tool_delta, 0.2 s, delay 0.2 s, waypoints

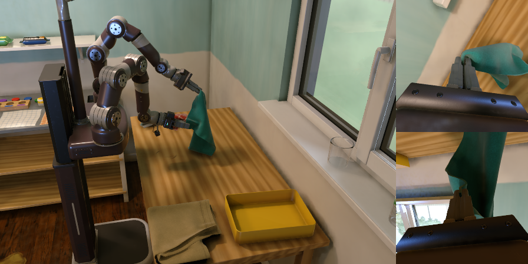R -48 853 1596, 94 32 12, -16 10 98, 3. L 10 696 1685, 82 57 0, -50 71 -49, 6. Base. Camera 1074, 1 49 87, 100 -1 0

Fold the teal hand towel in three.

R472476497483498482499 L494480503507501506501 B500500500
